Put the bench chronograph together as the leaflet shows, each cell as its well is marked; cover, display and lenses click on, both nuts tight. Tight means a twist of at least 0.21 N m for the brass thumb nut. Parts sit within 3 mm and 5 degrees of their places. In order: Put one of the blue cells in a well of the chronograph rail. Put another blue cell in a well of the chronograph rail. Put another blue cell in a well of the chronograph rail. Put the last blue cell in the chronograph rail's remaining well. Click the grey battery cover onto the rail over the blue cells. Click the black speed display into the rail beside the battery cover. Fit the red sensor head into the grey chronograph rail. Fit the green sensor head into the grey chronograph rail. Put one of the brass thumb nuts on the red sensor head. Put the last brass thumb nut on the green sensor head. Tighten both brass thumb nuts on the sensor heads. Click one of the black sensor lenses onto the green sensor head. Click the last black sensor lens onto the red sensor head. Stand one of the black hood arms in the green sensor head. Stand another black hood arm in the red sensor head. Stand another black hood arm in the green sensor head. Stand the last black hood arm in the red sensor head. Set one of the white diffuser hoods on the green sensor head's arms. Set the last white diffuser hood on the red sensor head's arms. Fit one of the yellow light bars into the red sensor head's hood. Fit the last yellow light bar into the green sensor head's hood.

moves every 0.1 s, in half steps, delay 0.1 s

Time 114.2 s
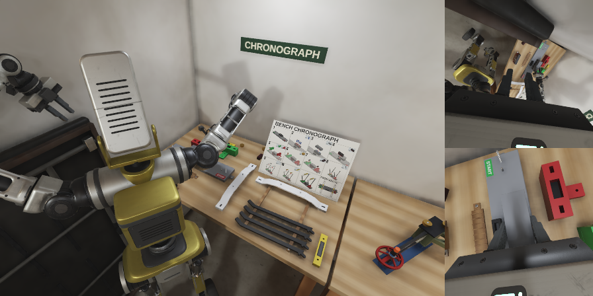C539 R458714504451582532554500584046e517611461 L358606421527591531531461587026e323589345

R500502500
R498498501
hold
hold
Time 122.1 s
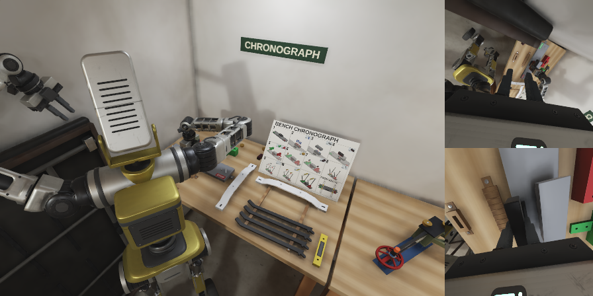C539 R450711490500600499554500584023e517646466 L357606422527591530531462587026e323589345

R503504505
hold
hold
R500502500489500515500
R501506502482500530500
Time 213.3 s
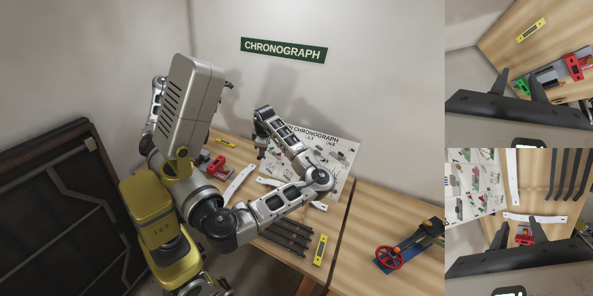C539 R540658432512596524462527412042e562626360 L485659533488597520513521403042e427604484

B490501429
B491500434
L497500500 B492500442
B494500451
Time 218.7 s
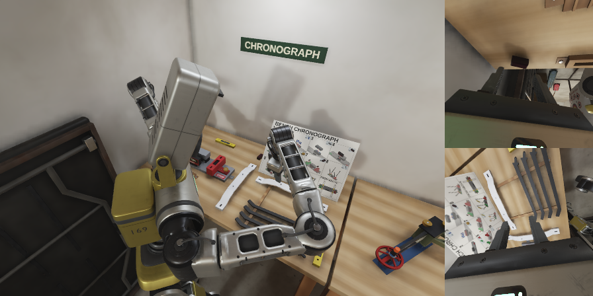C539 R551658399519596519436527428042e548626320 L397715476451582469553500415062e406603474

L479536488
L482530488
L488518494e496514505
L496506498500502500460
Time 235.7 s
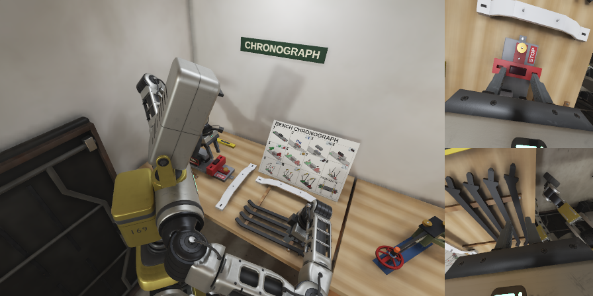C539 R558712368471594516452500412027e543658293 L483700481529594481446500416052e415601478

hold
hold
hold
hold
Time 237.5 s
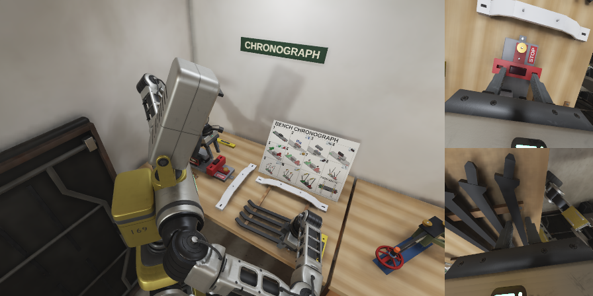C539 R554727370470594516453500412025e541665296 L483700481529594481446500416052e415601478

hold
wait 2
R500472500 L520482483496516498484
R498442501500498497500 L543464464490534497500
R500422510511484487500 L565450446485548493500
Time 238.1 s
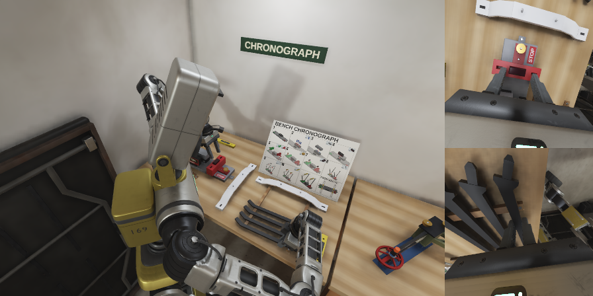C539 R554725370470594516453500412014e542664295 L485699479528593479442499419040e415602479

R500420520520472480500 L575444437482554488500
R498436521521470478500 L565454444484548487500e529572538
R498454518516474481500 L550470457487536489500
R500464517514476482500 L543476464489528491500
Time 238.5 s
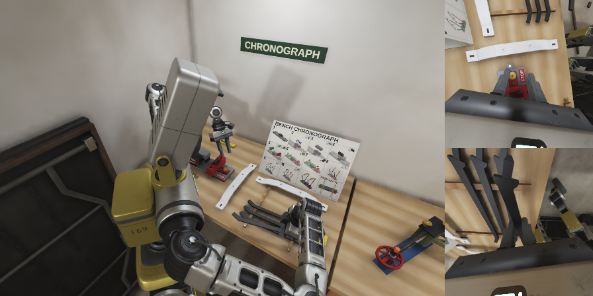C539 R554709373479595523469515406014e543658292 L499688467523588459417496445036e419615486

R498464518514478482500 L543476464489528491500
R497464517513480481500 L540480467489526491500
R499466516512480482500 L538482471489522488500
R499468516510480483500 L540482469489522488500
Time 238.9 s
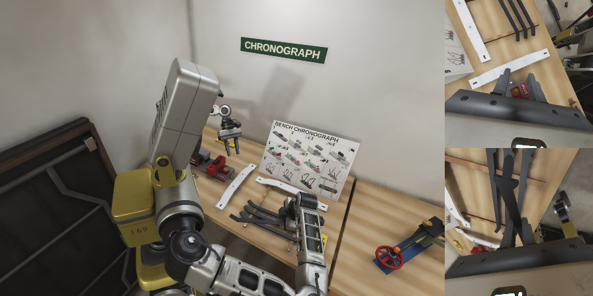C539 R553701377488595530488528405014e543655290 L508683460519583447407498464036e426641491

R499470516510480483500 L540484467490524490500
R497468517510480480500 L540484464490524490500
R496454525512472472500 L557480452484532482500e584548484
R497436537515460460500 L580474436477544472500e612552472
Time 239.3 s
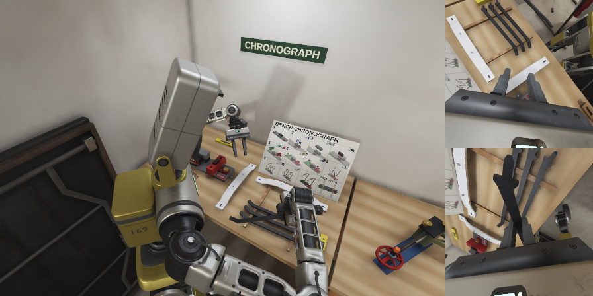C539 R553694380496593536507536407014e544653290 L517679453515577438402504481036e440660490

R494426546515454452500 L595472423473548465500
R492426547513454449500 L598474420469548463500
R490426551511454446500 L596478422469546460500
R489428554507456444500 L595482423468540459500
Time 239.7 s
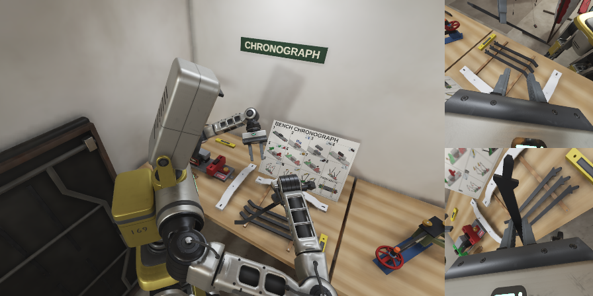C539 R552679389514587547548535420014e546647293 L536674438507560420404527512036e467670481

R490432559504460443500e512454541 L581488435472532464500
R488438563501462443500e510456549 L561494451477522472500
R485444565499464440500e507460559 L535498473487510482500
R483448569495466437500 L513500491495502493500
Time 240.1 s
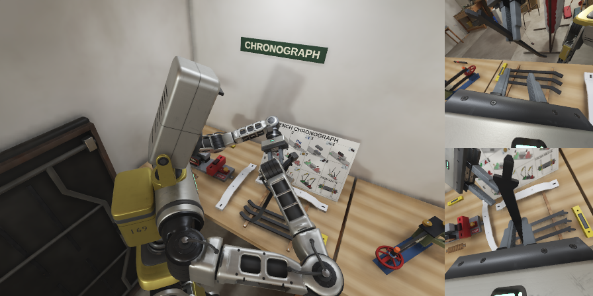C539 R549664402533575557581509441014e548638303 L553670423498542409420554527036e487671467

R482452574492468437500
R481464577489470437500
R484476570489476444500
R486484559491482453500
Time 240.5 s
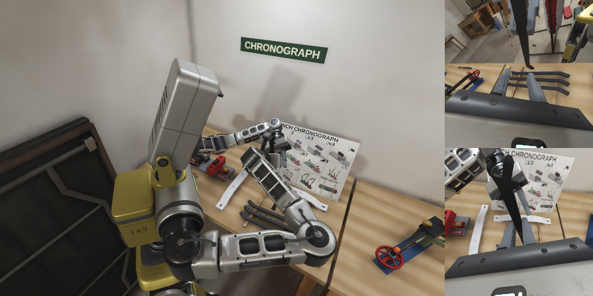C539 R545654418551559563586464464014e548630318 L555670422498540408422557527036e488672466

R489490537494488470500
R495496513498496487500
hold
hold
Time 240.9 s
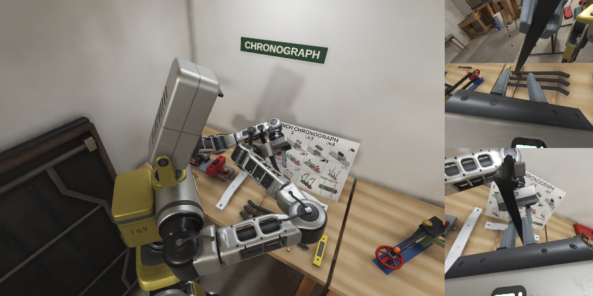C539 R543652427558548565577443473014e546626328 L555670422498540408422557526036e488672466

R500500500 L500508486
L501514470
L498518460
L498518460
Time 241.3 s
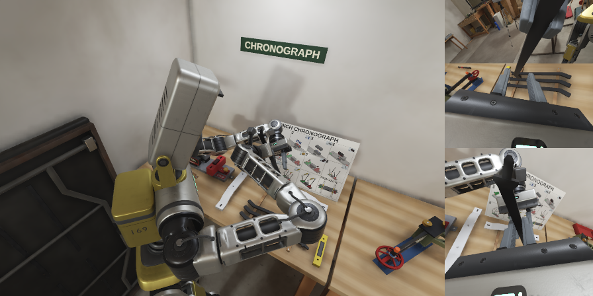C539 R543652427558548565577443473014e546626328 L555672419498540408422557526036e488673465

L499516461
L500514468
L499508481
L500502493499502498464
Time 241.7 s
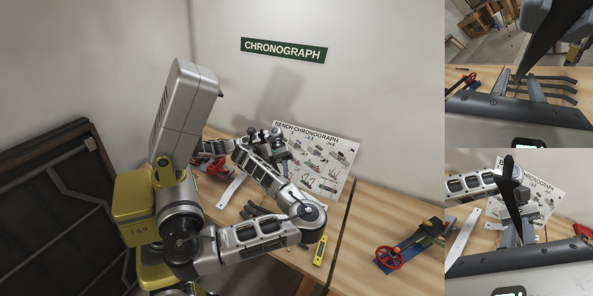C539 R543652426558548565578443473014e546626328 L555675411498540408422557526036e488677462

L500500500
L501500502500500500500
hold
hold
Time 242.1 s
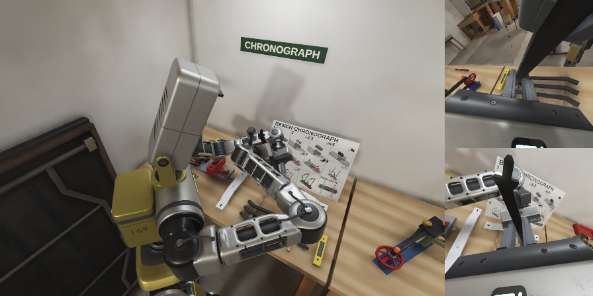C539 R543652427558548565577443473014e546626328 L555676410498540408423557527013e488677462

hold
R500500500498500501519
hold
hold
R500500500500500500500
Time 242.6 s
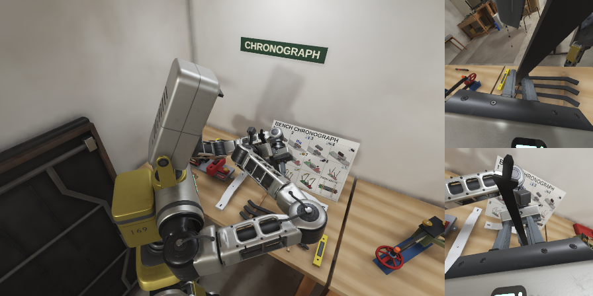C539 R543652427558549565578443474033e546626328 L555676410498540408423558527013e488677462

R493496493
R482486478
R472476468
R468472462e499474481
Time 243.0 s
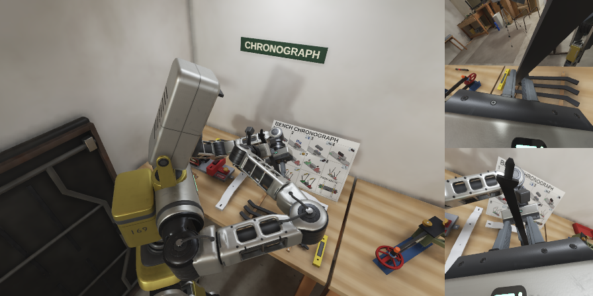C539 R541650424558549565578443474033e546625327 L555676410498540408423558527013e488677462

R471462469493500505500 L486498508503494508500
R479448488482498516500 L462494519507486524500
R481444504478498521500 L441494537512476541500e446498551
R479456512481498518500 L430498550516470553500e433490560
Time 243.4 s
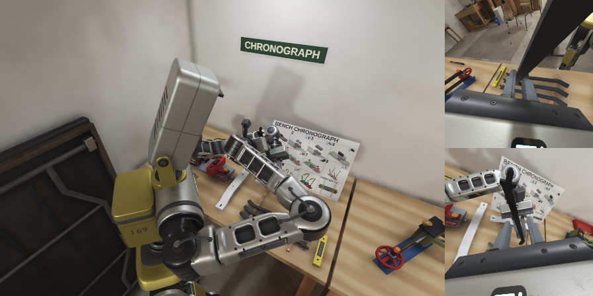C539 R535640419554558562582447479033e545618324 L550675413500543410415547522013e484678465

R483474510487498512500 L426506555515466558500e426486558
L427512557516464560500
R498498501 L429516558517462559500
L431518562516460557500
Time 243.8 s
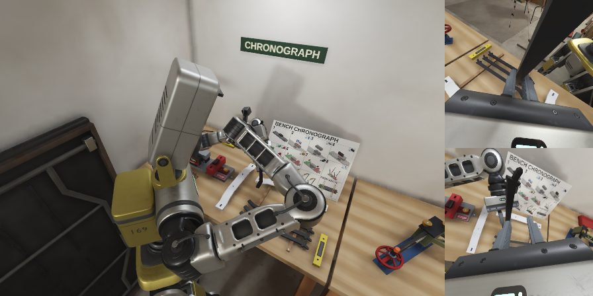C539 R532636420548566557586451484033e543612328 L534677425502554416400505500013e468675477

L431520562516460557500
L428522561516460557500
L426520562517458554500
L426518562518458553500
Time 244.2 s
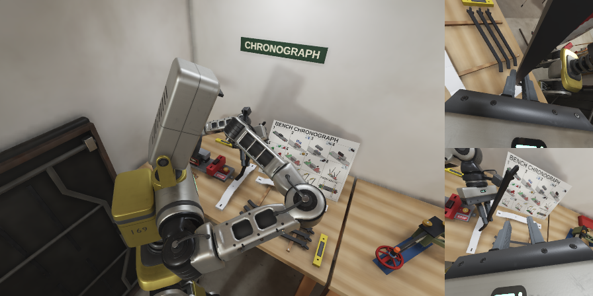C539 R532636420548566557586451484033e543612328 L518681438502565424412465468013e451667486

R500500500 L426518562518456553500
L425518563518456553500
L425518563520456552500
L425518563520454549500
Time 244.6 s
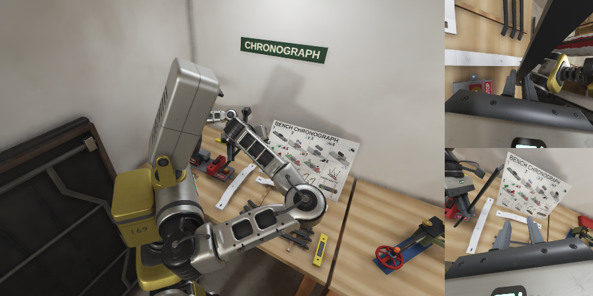C539 R532636420548566557586451484033e543612328 L502685452497575434447443437013e433652491

L425516563522454548500
L425512563524454547500e460392485
L425512563524452547500e469410480
L425510563525452546500e477420477
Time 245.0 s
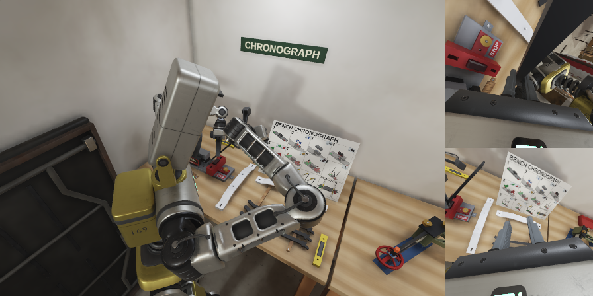C539 R532636420548566557586451484033e543612328 L485688466490583445495445417013e422628490

R500500500 L428508564527452545500
L428508561529452544500
L429506563530452542500
L432504563532450538500
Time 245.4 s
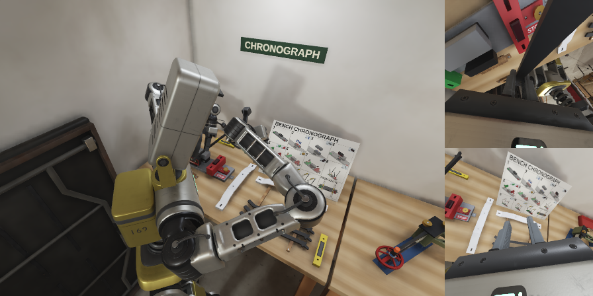C539 R532636420548566557586451484033e543612328 L469690479479588457542469415013e418613485

L434502562534450537500
L437500560535452539500
L440500560537452538500
L441498559537452535500e526466489
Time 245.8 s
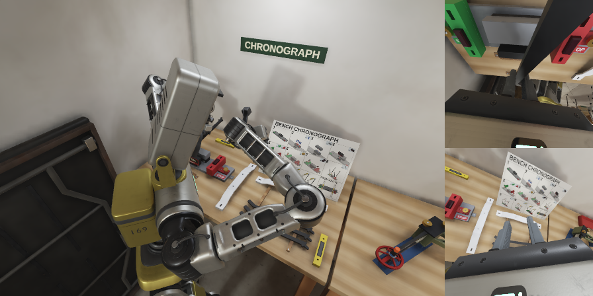C539 R532636420548566557586451484033e543612328 L455691493467590470575506434013e419603481

L446494558540452533500
L449492556543452533500
L453492555545454532500
L457492557545456529500
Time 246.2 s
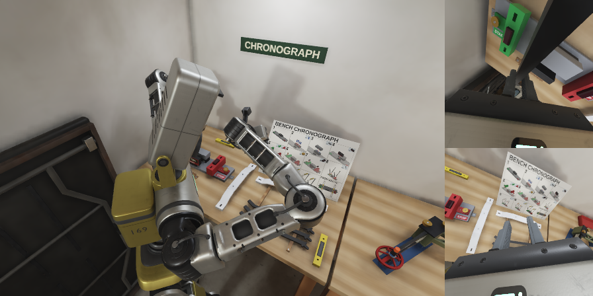C539 R532636420549566557586451484033e543612328 L443689505453587483587542472013e425597479

L463490556549456527500
L468488555550456526500
L474488553552458524500
L480488551555460525500e553502506
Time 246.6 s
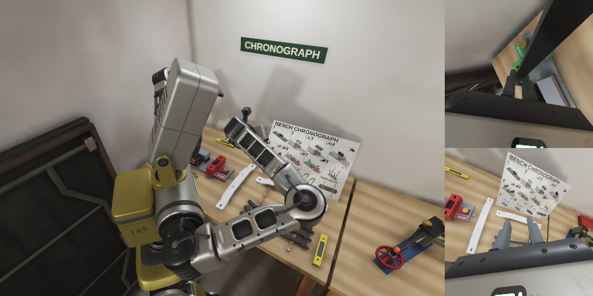C539 R532636420549566557586451484033e543612328 L436687518439579496577560519013e433595479

L488492553556462524500e560508509
L501498553558464520500e561520513
L509510547550468516500e556532517
L512522533538478512500e544538517
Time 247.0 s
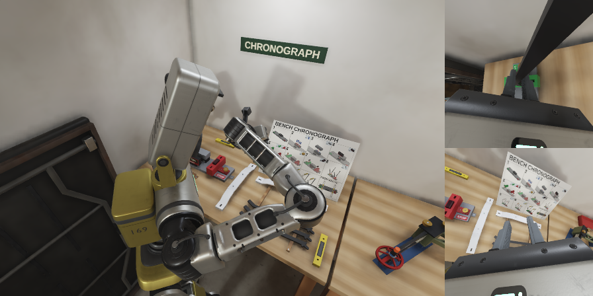C539 R532636420549566557586451484033e543612328 L434686529426567508556554563013e445597482

L508522519523488508500e526530513
L504512509511496502500e512512506
L501502502
hold
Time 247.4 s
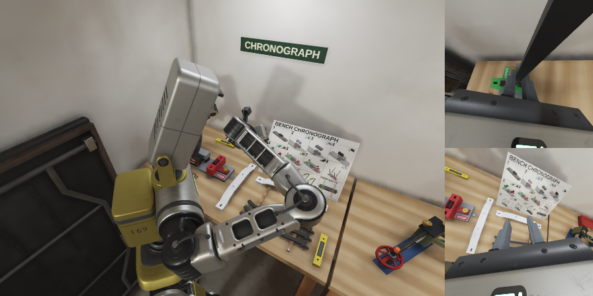C539 R532635420549566557586451484033e543612328 L436690533423562511548546575013e452603484

hold
hold
L503500500
L504504499498498501500
L500508500
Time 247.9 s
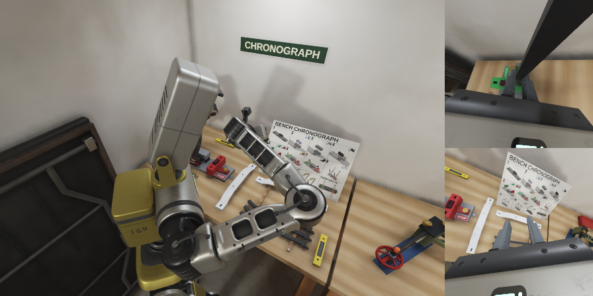C539 R532636420548566557586451484033e543612328 L436690533423563511548546575013e452603484

L494512502
L496522501
L500532500
L500536500
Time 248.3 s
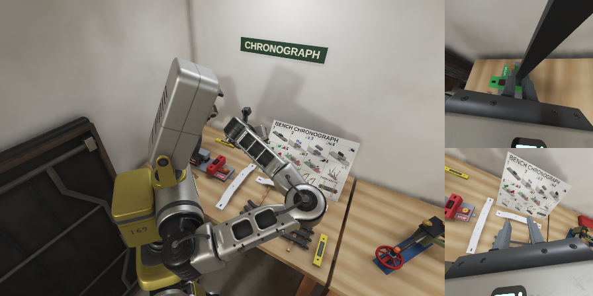C539 R532636420548566557586451484033e543612328 L436694533423562510547546575013e452605486

L500532500
L500520500
hold
hold
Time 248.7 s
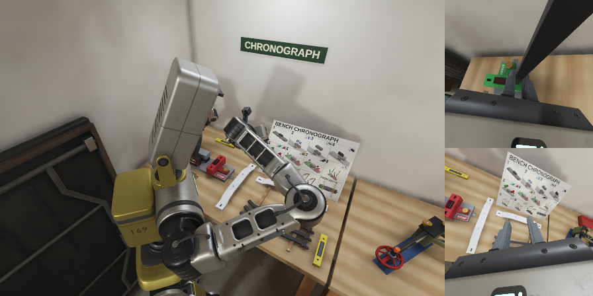C539 R532636420548566557586451484033e543612328 L436699533422562510547547575013e453610487

hold
R501478512497498510500 L500502500499500498515
R502454523497496520500 L502500499
R500448524496494525500 L520484498
R498456518495494523500 L543464494502502499500
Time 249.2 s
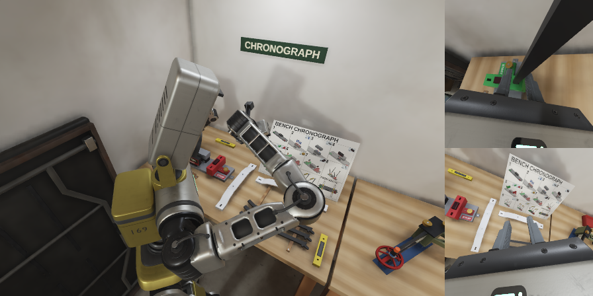C539 R533631423543570557589457485033e542611330 L436699533423563510547547575028e453610487

R500474510498496514500 L555450491504504495500
R501490504501498504500 L556442482505508487500e505442469
L548436468499512471500e476418456
R499500498 L538434453492516461500e434410449
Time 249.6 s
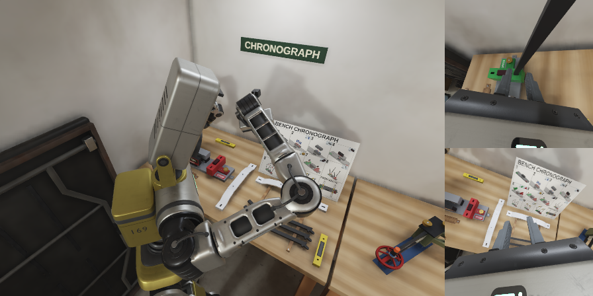C539 R533625426533576556594468489033e541610333 L446689531426566514552543574028e454602483

R499500498500500500500 L518454436479520456500e398428453
L496484419462522453500e377458462
L488514408451522456500
L488534400447524459500
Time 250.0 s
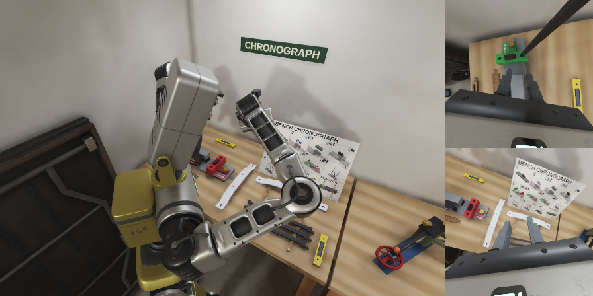C539 R533625425532576557594468489033e541610333 L451680517453588510574533559028e435587473

L496546395443526462500
L502548393443526462500
L513550390443528462500
L523550388447528459500
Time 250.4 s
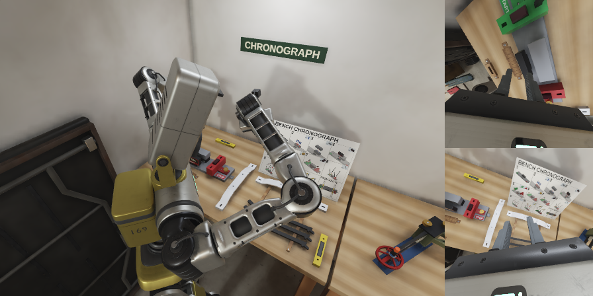C539 R532625425532576557594468489033e541610332 L449689494480596478592526531028e414593472

L535546387451530459500
L545542387456530455500
L555536387462528453500
L563530389468528454500
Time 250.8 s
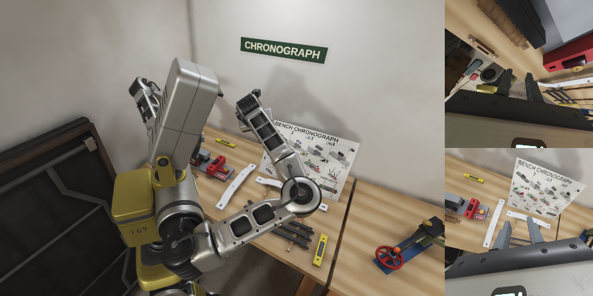C539 R532625425532576557594468489033e541610332 L457699470501584446600501503028e407605476

L571524393475526454500
R500500500 L576518397480524455500
L581512400487522458500
L584508404497522461500
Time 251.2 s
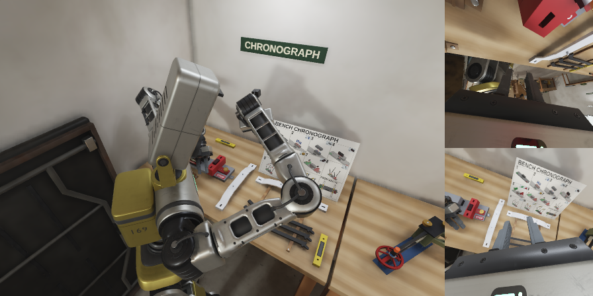C539 R532625425532576557594468489033e541610333 L472704446515568429593466487028e409619483

L587504409505522462500
L591502413510524466500
L592500419516528471500
L596498424524530475500
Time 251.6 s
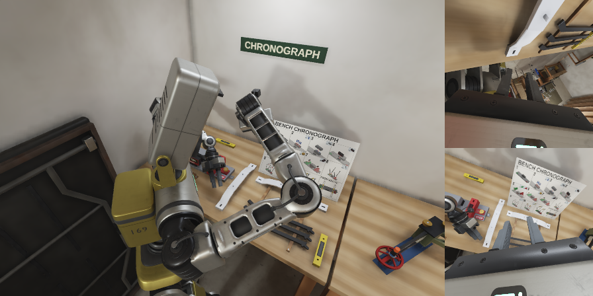C539 R532625425533576557594468489033e541610333 L490706425520564426576443470028e421636490

L598500430532536480500
L600502436538544485500
L594504450543550491500e682564456
L585504461544554496500e679526441
